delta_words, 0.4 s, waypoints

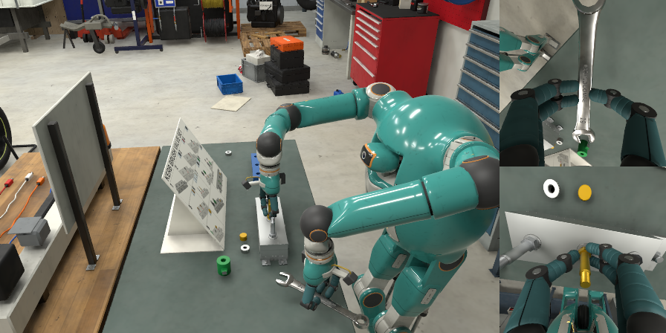R 37 747 1031, 0 100 -1, -26 1 97, 9, tips 0 -13 145, 12 13 146, -12 14 146. L 136 727 673, 9 99 11, -65 14 -74, 12, tips 0 17 130, 12 -13 131, -12 -12 131. Base. Camera 830, -2 49 87, 100 4 0

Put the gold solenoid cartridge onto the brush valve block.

R left 2 down 2 away 1 cw 51 tipright 1 close 9t500510496i500493497m500492497 L up 1 close 12t500487492i500515490m500511494 B500500500
